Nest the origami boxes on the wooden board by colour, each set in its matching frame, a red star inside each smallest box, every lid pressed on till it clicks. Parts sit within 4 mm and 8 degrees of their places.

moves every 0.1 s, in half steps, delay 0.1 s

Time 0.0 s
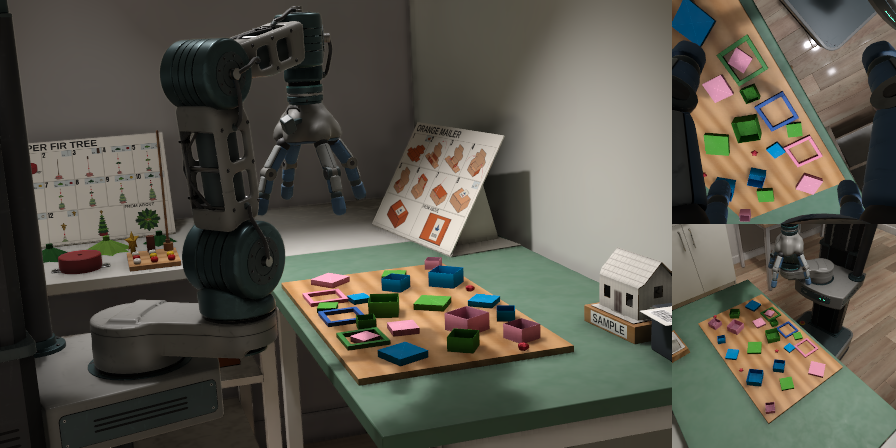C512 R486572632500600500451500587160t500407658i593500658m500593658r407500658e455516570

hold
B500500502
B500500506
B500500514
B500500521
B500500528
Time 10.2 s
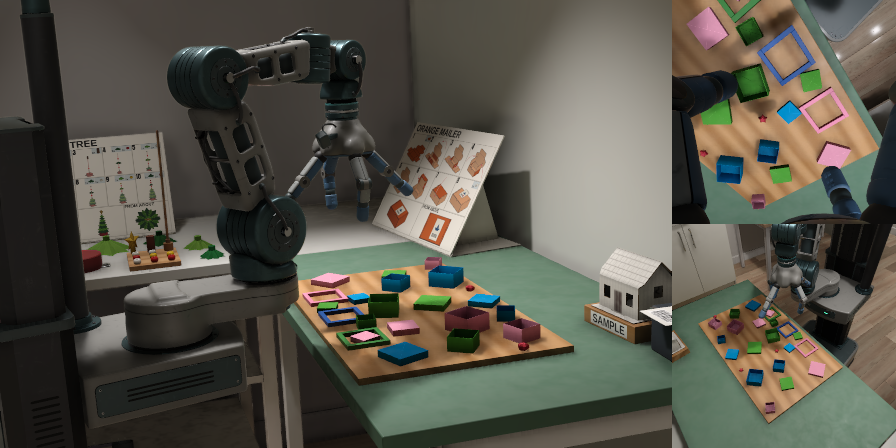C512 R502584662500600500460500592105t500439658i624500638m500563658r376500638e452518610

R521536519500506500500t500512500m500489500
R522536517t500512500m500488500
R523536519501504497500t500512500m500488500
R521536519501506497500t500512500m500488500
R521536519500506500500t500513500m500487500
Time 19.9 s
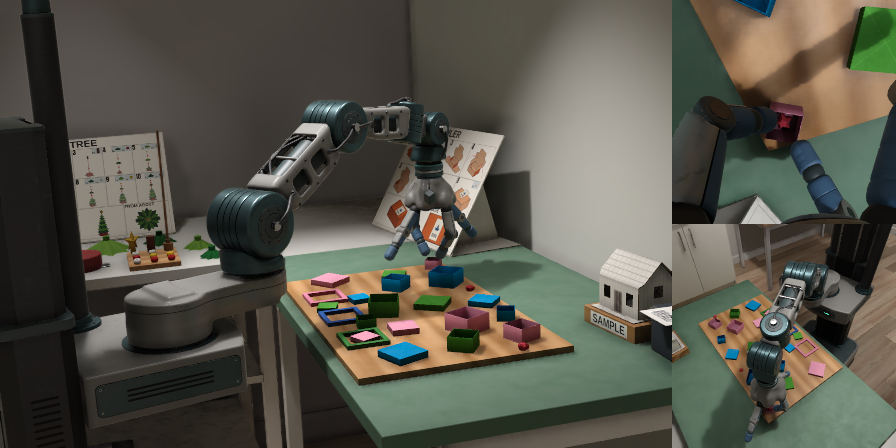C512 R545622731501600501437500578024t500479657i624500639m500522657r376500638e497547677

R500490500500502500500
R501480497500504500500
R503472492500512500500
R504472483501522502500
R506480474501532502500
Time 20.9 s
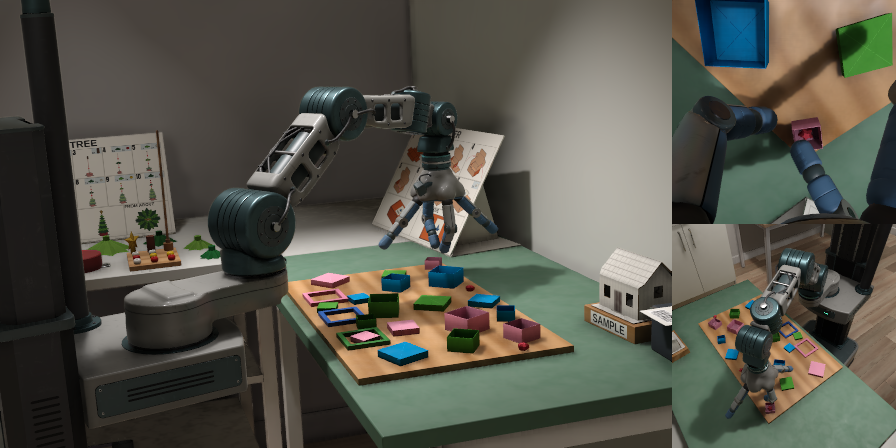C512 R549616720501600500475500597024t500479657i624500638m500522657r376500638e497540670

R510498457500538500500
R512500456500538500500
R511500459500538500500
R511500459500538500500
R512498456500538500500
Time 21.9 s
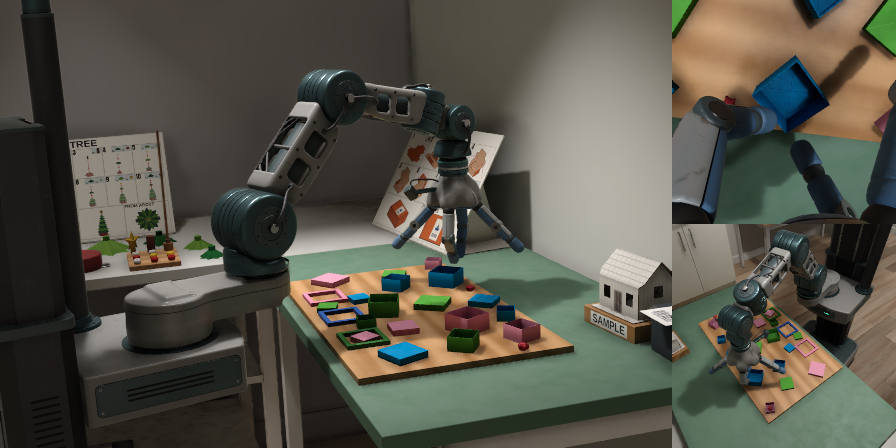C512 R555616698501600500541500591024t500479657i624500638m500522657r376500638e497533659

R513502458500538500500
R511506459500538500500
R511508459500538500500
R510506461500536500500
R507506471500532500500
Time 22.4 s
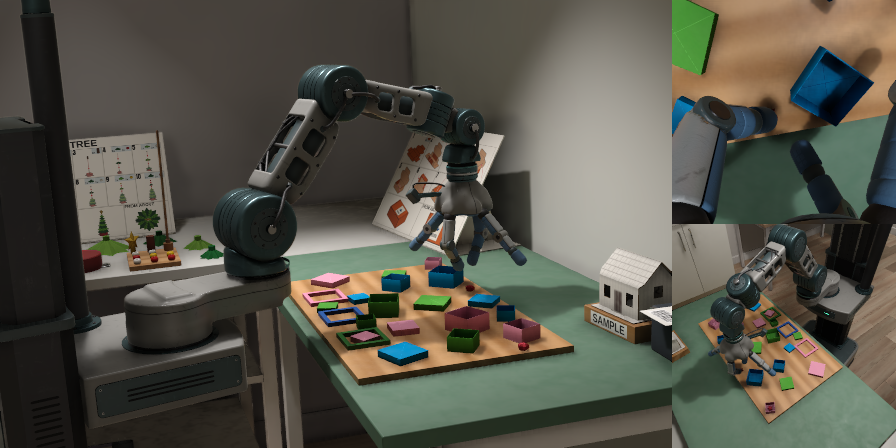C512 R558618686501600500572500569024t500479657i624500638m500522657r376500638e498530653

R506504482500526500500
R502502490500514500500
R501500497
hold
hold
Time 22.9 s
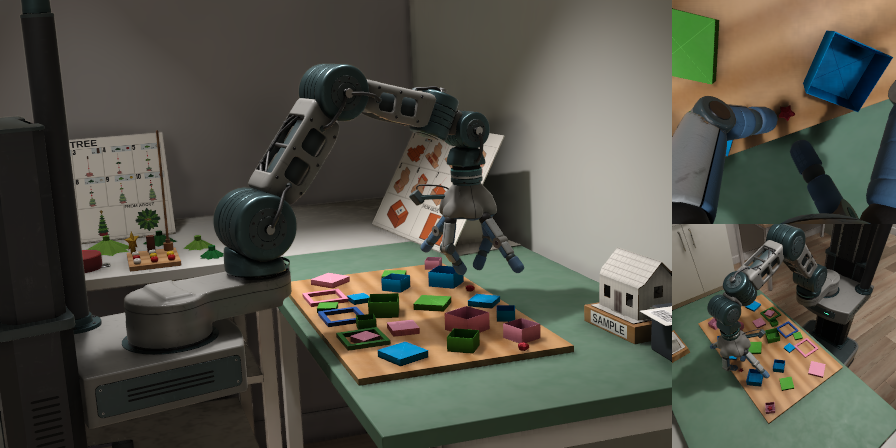C512 R559618684501600500580500560024t500479657i624500638m500522657r376500638e498530652

hold
R498518501
R496538502501500502500
R497544503
R501538502
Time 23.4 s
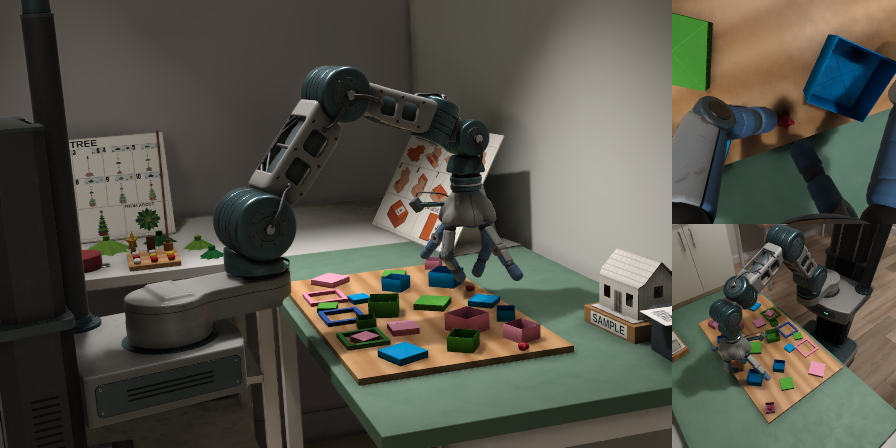C512 R558624684500600500580500560024t500479657i624500638m500522657r376500638e500531653

R500526500
R500516500
R499506498
hold
hold
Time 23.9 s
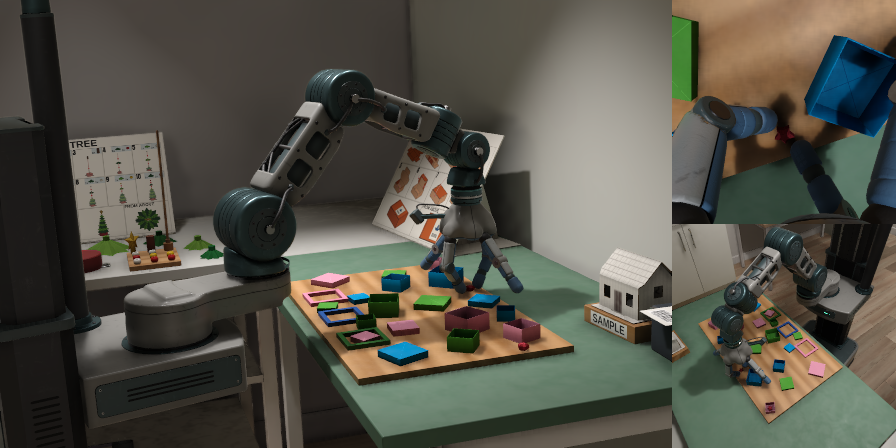C512 R558628684500600500580500560024t500479657i624500638m500522657r376500638e501532653

Rt500504500m500496500
hold
Rt500504500m500496500
Rt500504500m500496500
Rt500504500m500496500
Rt500504500m500496500
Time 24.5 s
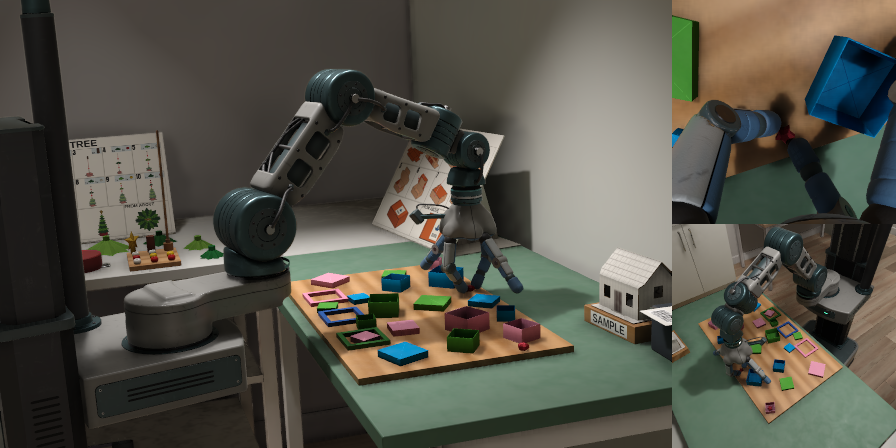C512 R558628684500600500580500560015t500484657i624500638m500518657r376500638e500532653

Rt500500499m500498499
Rt500500499i499500501r501500501
Ri498500502r502500502
Rt500501500
Ri498500502r502500502
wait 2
R500494500
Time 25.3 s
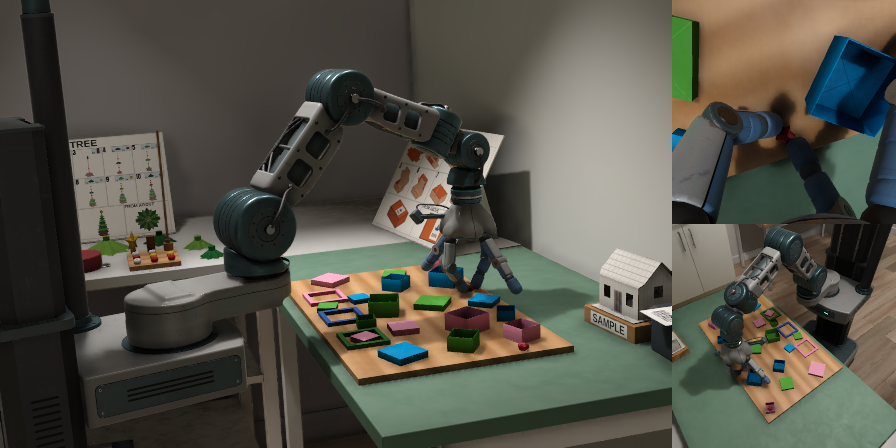C512 R558628684500600500580500560014t500485657i621500641m500517657r379500641e500532653

R500484496500502500500
R504468483500508500500
R507460465500514500500
R514458440500520500500
R517462421500524500500
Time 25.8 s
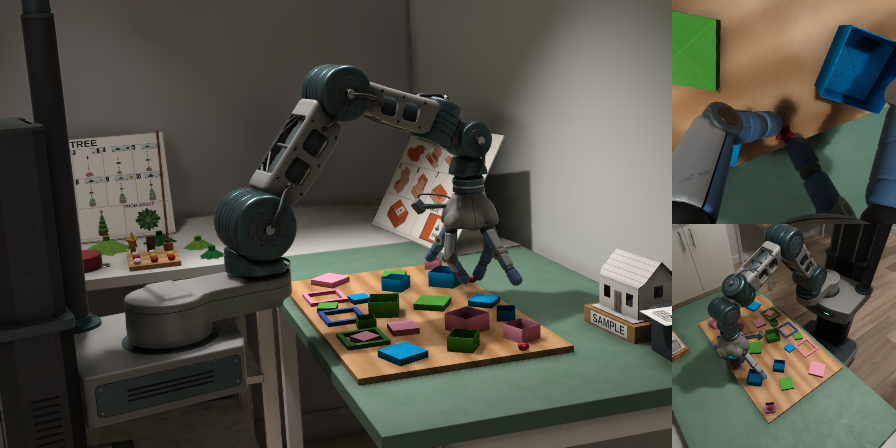C512 R559620677500600500585500553014t500484657i621500641m500517657r379500641e499529648

R519474410500526500500
R518488408501528502500
R518498408499528503500
R520504407498526501500
R520506412500526500500
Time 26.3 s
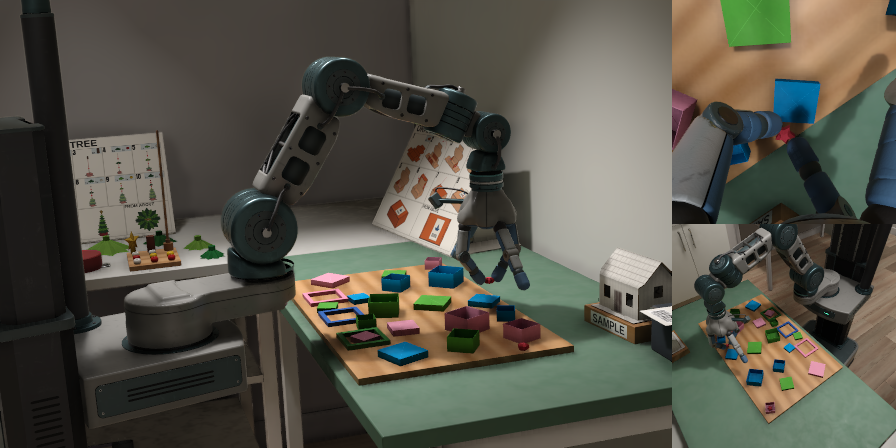C512 R565617654500600500595500531014t500484657i621500641m500517657r379500641e499526637

R517506417500524500500
R513506436500522500500
R507504460500518500500
R503502481
hold
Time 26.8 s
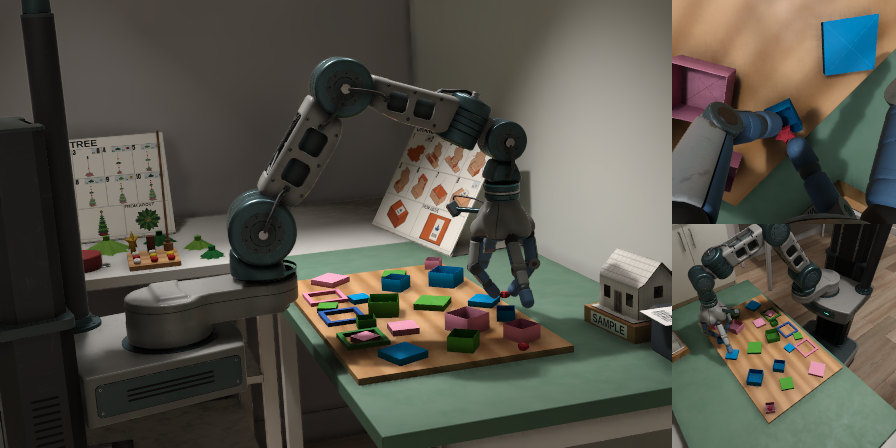C512 R567618639500600501599500514014t500484657i621500641m500517657r379500641e501526630

hold
R501500502
hold
R501506502
R501514502497502499500
R501520502
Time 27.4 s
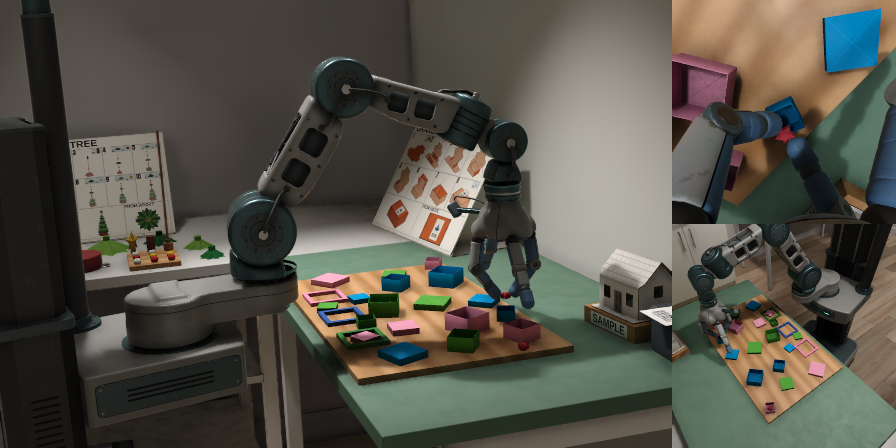C512 R568619639500600500599500514014t500484657i621500641m500517657r379500641e501527630

R499518503
R501512502t500502499
hold
hold
hold
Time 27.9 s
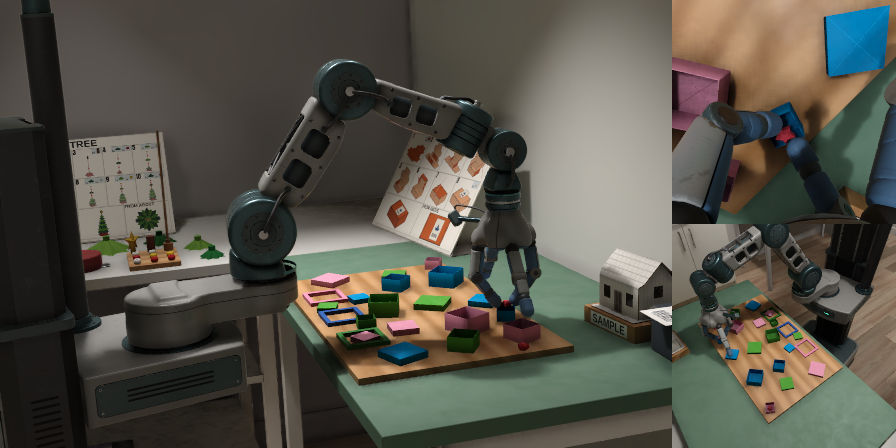C512 R568622640500600499599500513014t500485657i621500641m500517657r379500641e503528631

Rt500501500
Rt500501500m500499500
Rt500499500m500501500
Rt500497500m500503500
Rt500495500m500504500
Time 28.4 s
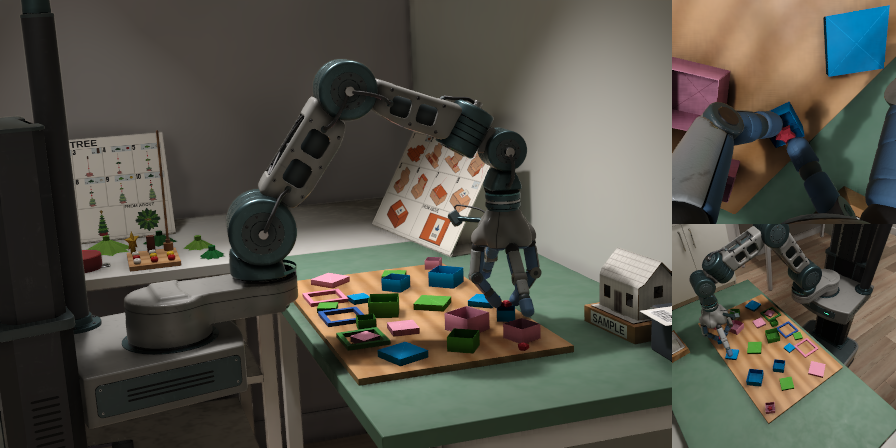C512 R568622640500600499599500513015t500484657i621500641m500518657r379500641e503528631

Rt500495500
Ri502500499r498500499
Ri502500498r498500498
Rt500499500
Ri502500498r498500498
hold
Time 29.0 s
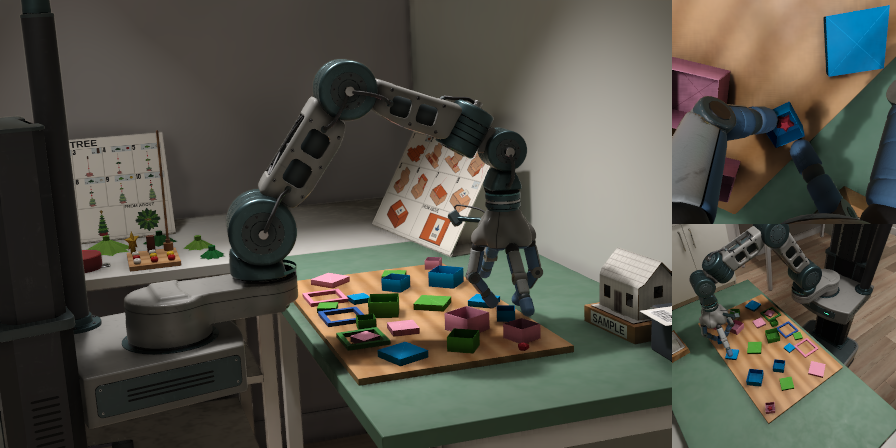C512 R568622640500600499599500513024t500478657i624500639m500522657r377500639e503528631

hold
R500490485500502500500
R499480466500506500500
R499472435500510500500
R501474413500512500500
R502486395500514500500
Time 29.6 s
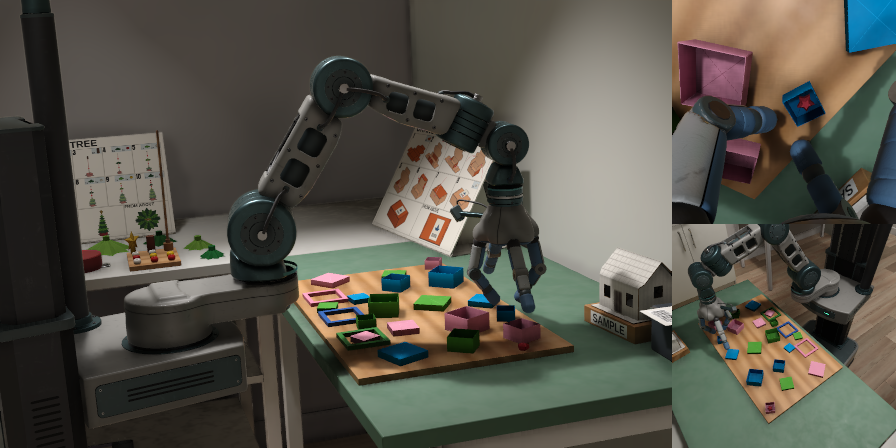C512 R568618628500600499600500507024t500478657i624500638m500522657r376500638e501526625

R500498392500514500500
R499504394500512500500
R501506402500512500500
R502506426500512500500
R502504452500510500500
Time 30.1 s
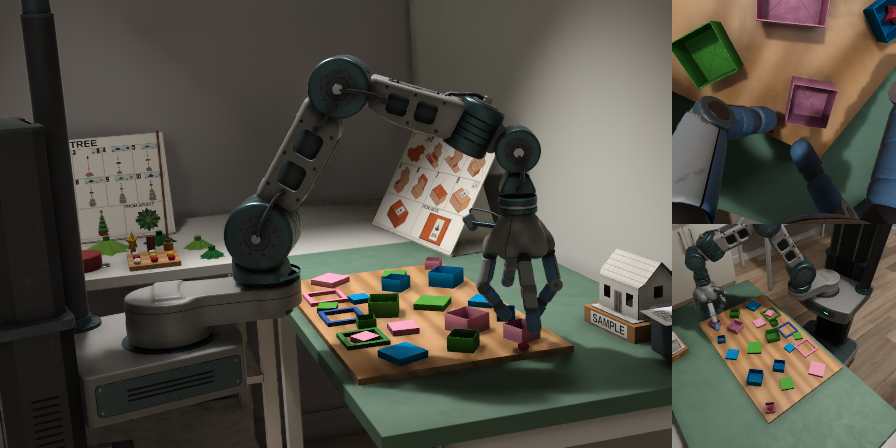C512 R568618603500600500600500496024t500478657i624500638m500522657r376500638e502526612

R500500478
hold
R500500500
R500500500
hold
R500510500
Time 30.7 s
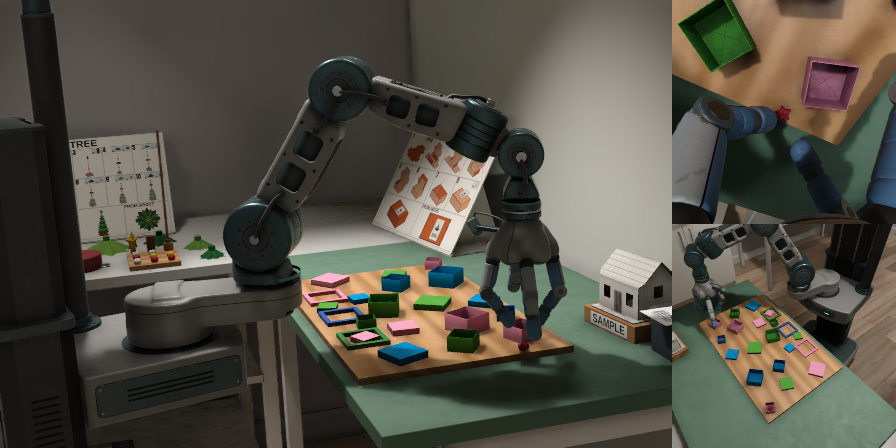C512 R568618600500600500600500494024t500478657i624500638m500522657r376500638e502526611

R500528500
R499540498
R499540498
R500532500
R500522500
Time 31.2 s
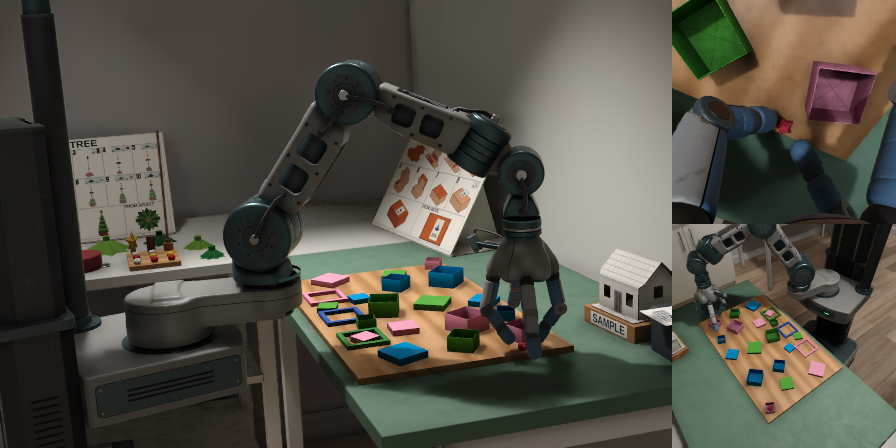C512 R568627599500600500600500494025t500478657i624500638m500522657r376500638e505528611

R500512500
hold
Rm500501500
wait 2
Rt500504500m500496500
hold
Rt500504500
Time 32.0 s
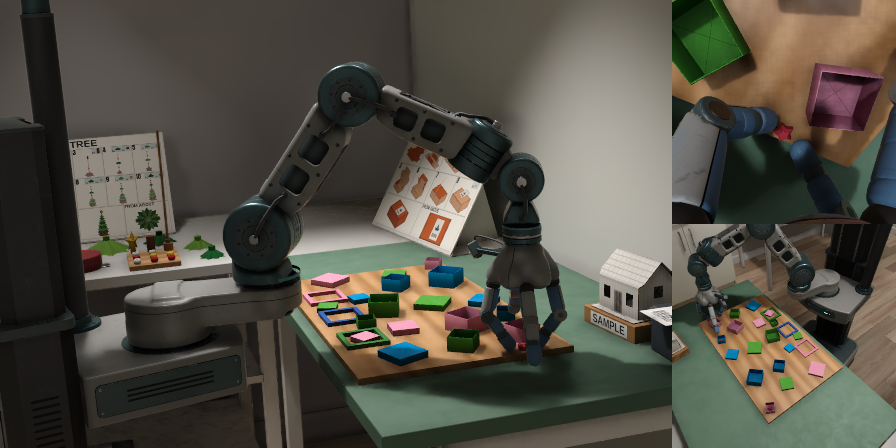C512 R568628599500600500600500494021t500480657i624500638m500520657r376500638e505528610

Rt500504500m500496500
Rt500504500m500496500
Rt500504500m500496500
Rt500501499m500498499
Rt500500499i499500501r501500501
Ri498500502r502500502
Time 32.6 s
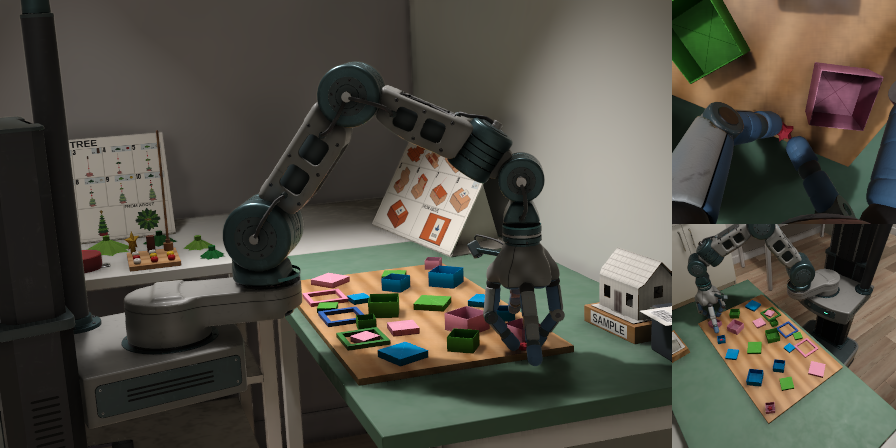C512 R568628599500600500600500494013t500484657i624500638m500516657r376500638e505528610

hold
Ri498500502m500499500r502500502
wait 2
R498494501
R494482502
R485468511
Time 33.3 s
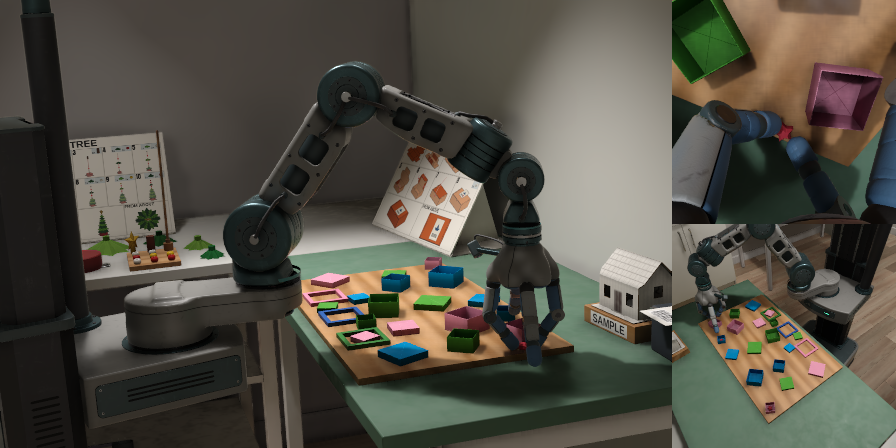C512 R568626600500600500600500494014t500484657i621500641m500517657r379500641e504528611

R467458520500502500500m500498499
R444454536500504500500
R424458547501506502500
R416470552501506502500
R414484553501506502500
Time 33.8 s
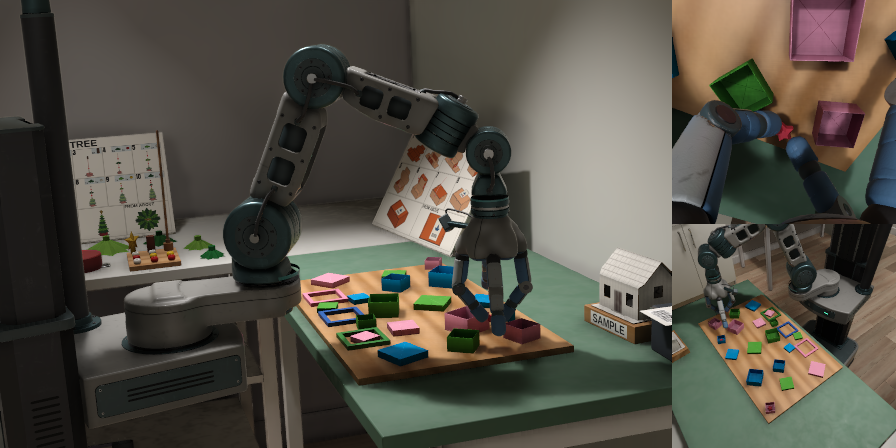C512 R553616609501600500599499490014t500484657i621500641m500516657r379500641e488519618

R413492556499506503500
R411498557499506503500
R410500555501506502500
R412502554501504502500
R412504554501504502500
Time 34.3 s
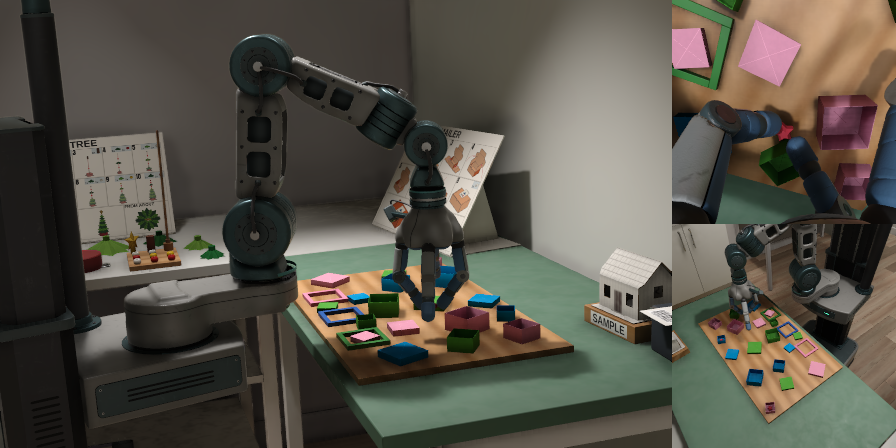C512 R530615623500600500599500485014t500484657i621500641m500516657r379500641e466515626

R413508556501506502500e419502534
R416510552500506500500
R423510549498506501500
R441508535e447506529
R462506524501504502500e468502537
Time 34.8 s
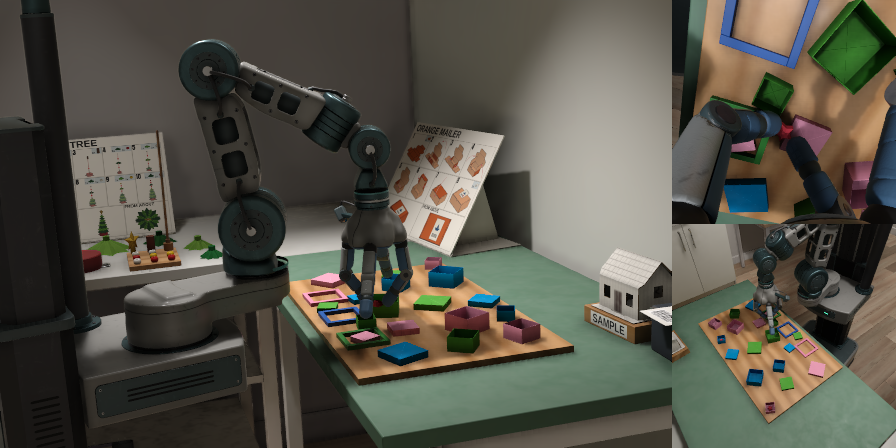C512 R509618636501600499598499480014t500484657i621500641m500516657r379500641e446517634

R481504512e487500527
R495500504501500502500e498498512
hold
R500500500
hold
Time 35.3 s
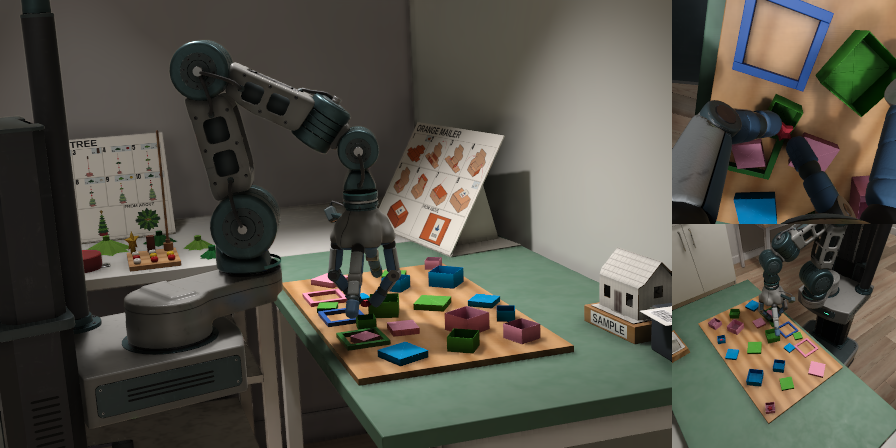C512 R507618637500600500598500479014t500484657i621500641m500516657r379500641e444517638

R499506498
R502516499e514496512
R500520500e518494516
R500518500e514496514
R499512498
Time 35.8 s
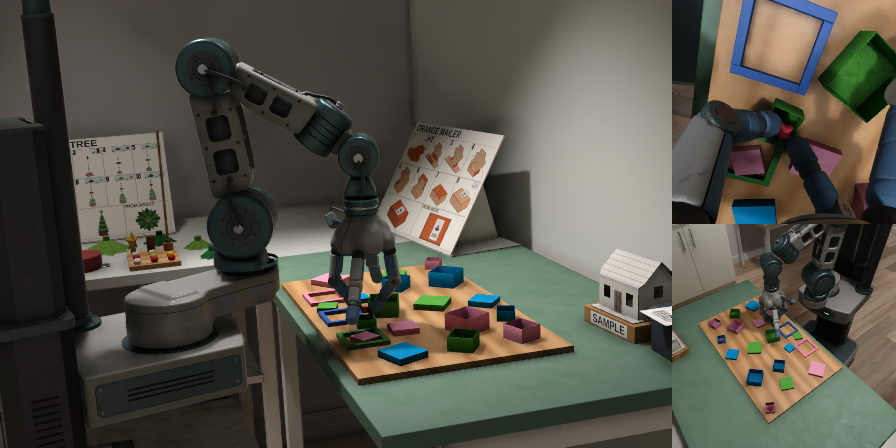C512 R507622637500600500598500479014t500484657i621500641m500516657r379500641e447516640

hold
hold
hold
Rm500499499
Rm500501500
Rt500498500m500502500
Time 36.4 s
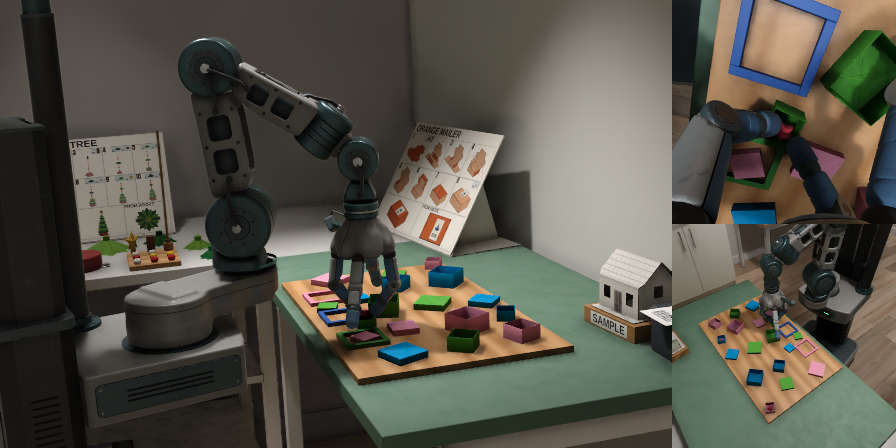C512 R507622637500600500598500479014t500484657i621500641m500517657r379500641e448516640

Rt500495500m500504500
Rt500496500
Ri501500499m500503500r499500499
Rt500499500i502500498m500502500r498500498
hold
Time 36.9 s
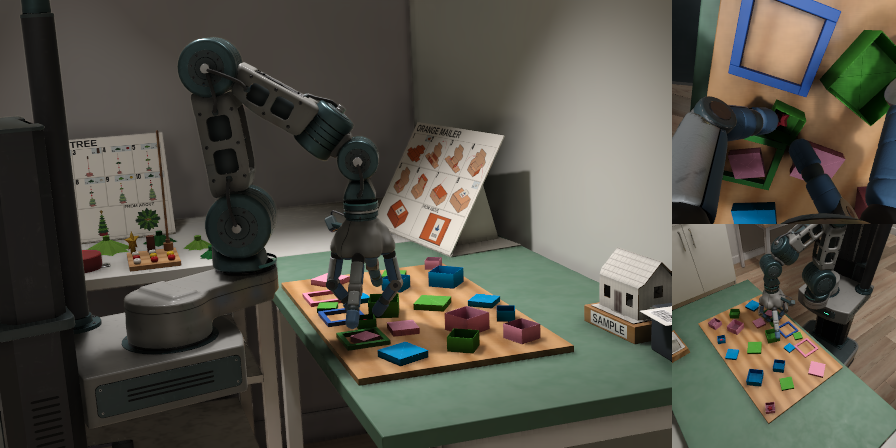C512 R507622637500600500598500479022t500479657i622500640m500521657r378500640e448516640

Ri502500498r498500498
Rt500499501
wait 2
R500490500
R500480500
R500472500e483500516
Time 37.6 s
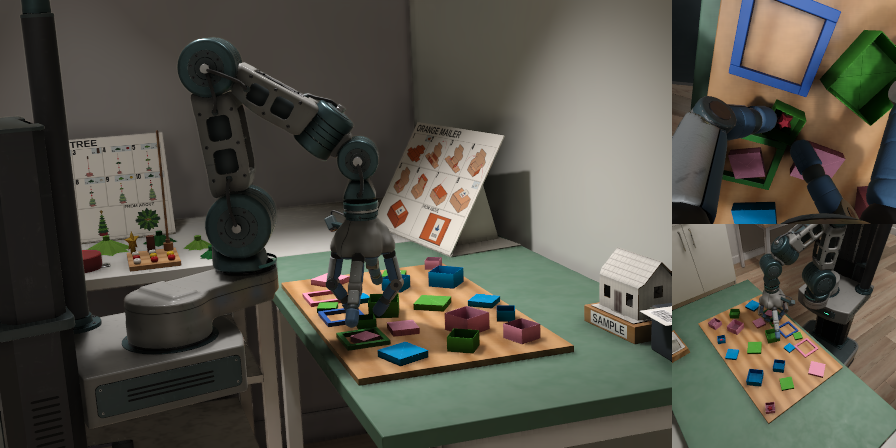C512 R507621637500600500598500479025t500478658i624500638m500522657r376500638e446516640

R500470500e485500521
R501476502e489500515
R500486500e495500509
hold
R500498500
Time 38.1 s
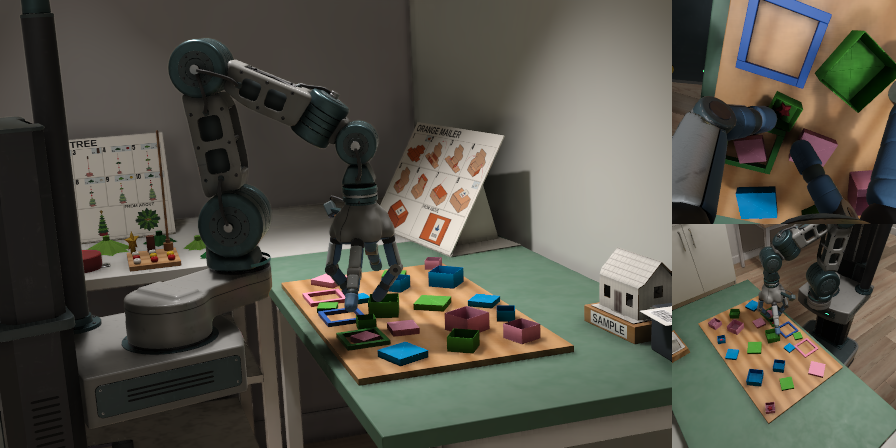C512 R507615637500600500598500479025t500478658i624500638m500522657r376500638e444516643

hold
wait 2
Rt500497501i499500501m500504502r501500501
Rt500479505i492500506m500521506r508500506
Rt500457506i481500514m500546507r519500514
Rt500443501i474500516m500557501r526500516
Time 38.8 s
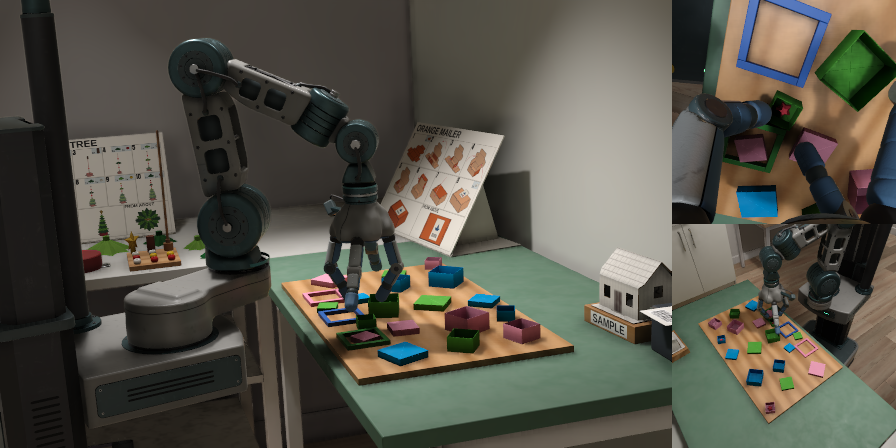C512 R507615637500600500598500479066t500456663i616500645m500541663r384500645e444516644

Rt500450494i477500513m500552494r523500513
Rm500533493
hold
hold
Rm500502499
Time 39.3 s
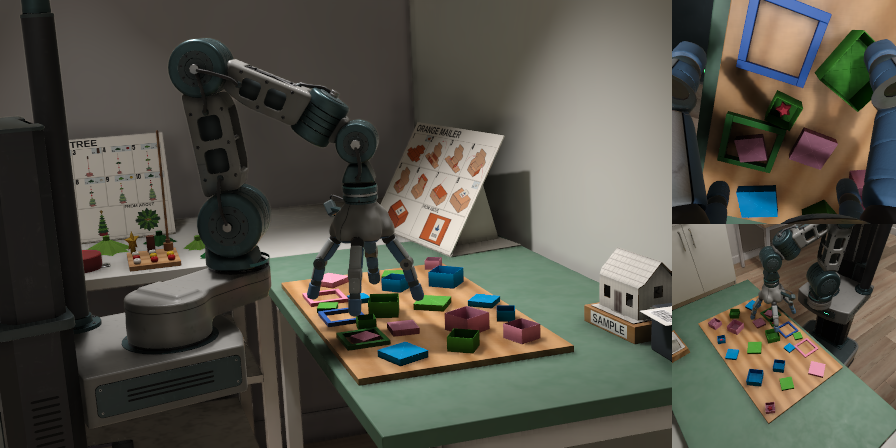C512 R507615637500600500598500479160t500407657i594500657m500593658r406500657e444516644

R501500502500494500500t500512500i488500500m500489499r512500500
R500500504500484500500i488500500r512500500e500498506
R498502512500476500500t500511500i489500500m500489500r511500500
R499502518500468500500t500511500i489500500m500489500r511500500e499498513
R499502524500464500500t500512500i489500500m500489500r511500500e498498512
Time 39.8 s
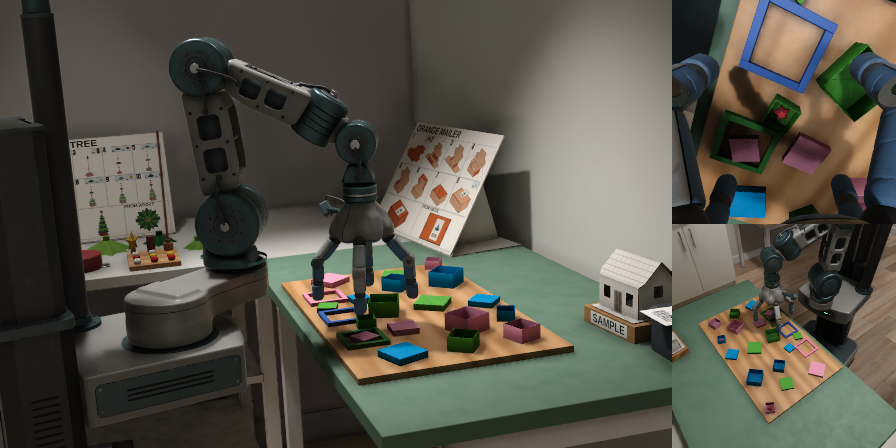C512 R507616639500600500600500495139t500422658i580500658m500580658r420500658e444516645

R498502527500462500500t500511500i489500500m500489500r511500500e499500507
R498500527500460500500t500511500i489500500m500489500r511500500
R499502524500460500500t500511500i489500500m500489500r511500500
R498502527500462500500t500511500i489500500m500489500r511500500
R498502527500462500500t500511500i489500500m500489500r511500500
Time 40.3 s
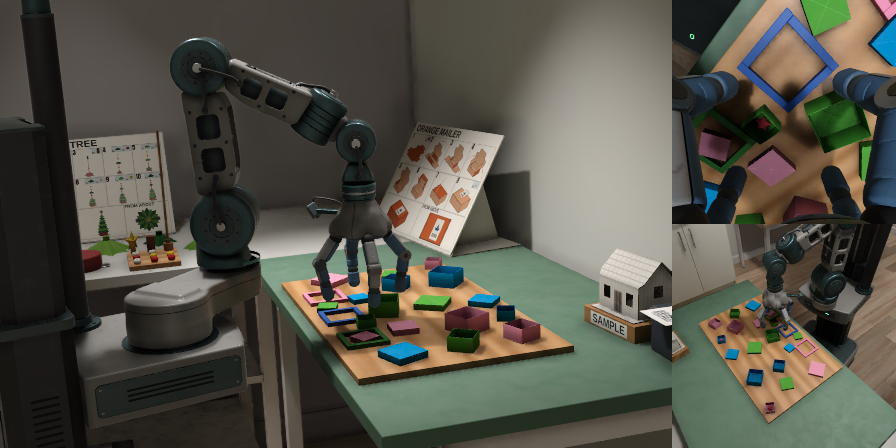C512 R506616646500600500595500530103t500440658i563500658m500563658r437500658e443516646

R498500527500462500500t500512500i489500500m500489500r511500500
R500502526500462500500t500512500i489500500m500489500r511500500
R498502527502462499500t500512500i488500500m500488500r512500500
R497502525502462499500t500513500i488500500m500488500r512500500
R497502525500462500500t500513500i487500500m500487500r513500500
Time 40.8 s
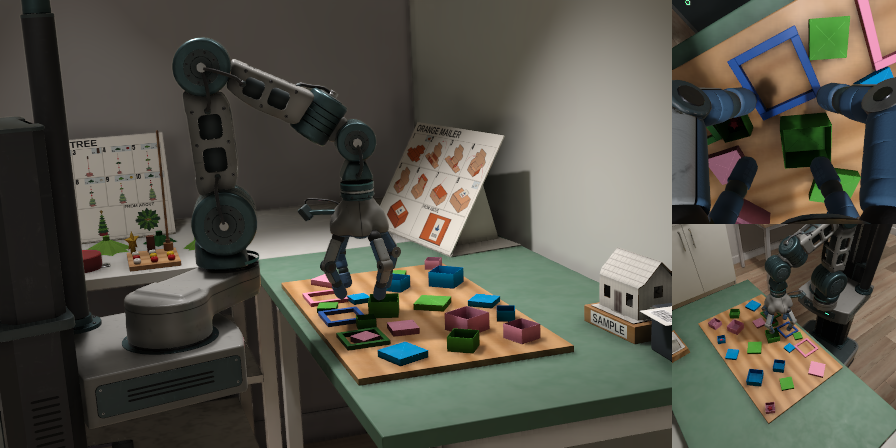C512 R506616653500600500579500561068t500459658i546500658m500546658r454500658e443516646

R500502526500460500500t500513499i487500499m500487499r513500499
R500502526500460500500t500513499i487500499m500487499r514500499
R498500527500462500500t500512500i487500500m500487500r513500500
R498502527500462500500t500507500i488500500m500488500r512500500
R498502527501462502500t500505500i488500500m500488500r511500500
